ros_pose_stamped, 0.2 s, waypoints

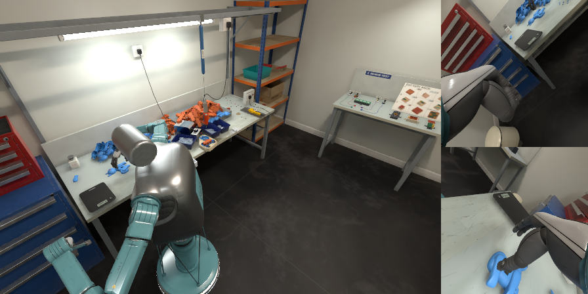R 434 -482 100, 0 1 -100, 59 81 1, 77, tips 15 1 125, 21 93 126, 4 92 126. L 432 231 167, 0 0 -100, -62 79 0, 0, tips 21 -44 80, 17 -47 124, 6 -43 75. Base. Camera -168 785 1110, -9 -80 -59, -99 11 -1
right_pose: {position: {x: 0.4344, y: -0.4823, z: 0.1005}, orientation: {x: -0.308, y: -0.951, z: -0.006, w: 0.003}}
right_gripper: {position: 0.0768}
right_thumb: {thumb_x: 0.0154, thumb_y: 0.0007, thumb_z: 0.1246}
right_index: {index_x: 0.0211, index_y: 0.0925, index_z: 0.1256}
right_middle: {middle_x: 0.0043, middle_y: 0.0925, middle_z: 0.1256}
left_pose: {position: {x: 0.4317, y: 0.2310, z: 0.1673}, orientation: {x: -0.325, y: 0.946, z: 0.001, w: 0.002}}
left_gripper: {position: 0.0000}
left_thumb: {thumb_x: 0.0206, thumb_y: -0.0439, thumb_z: 0.0803}
left_index: {index_x: 0.0174, index_y: -0.0468, index_z: 0.1242}
left_middle: {middle_x: 0.0059, middle_y: -0.0433, middle_z: 0.0745}
base: {forward: 0.0000, left: 0.0000, turn_left: 0.000}

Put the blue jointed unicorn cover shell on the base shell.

right_pose: {position: {x: 0.4532, y: -0.5118, z: 0.0761}, orientation: {x: -0.305, y: -0.952, z: 0.003, w: -0.002}}
right_gripper: {position: 0.0771}
right_thumb: {thumb_x: 0.0155, thumb_y: -0.0001, thumb_z: 0.1249}
right_index: {index_x: 0.0210, index_y: 0.0928, index_z: 0.1259}
right_middle: {middle_x: 0.0043, middle_y: 0.0928, middle_z: 0.1256}
left_pose: {position: {x: 0.4321, y: 0.2306, z: 0.1668}, orientation: {x: -0.327, y: 0.945, z: -0.003, w: -0.001}}
left_thumb: {thumb_x: 0.0206, thumb_y: -0.0441, thumb_z: 0.0802}
left_index: {index_x: 0.0169, index_y: -0.0475, index_z: 0.1240}
left_middle: {middle_x: 0.0059, middle_y: -0.0433, middle_z: 0.0744}
base: {forward: -0.0001, left: -0.0001, turn_left: 0.000}
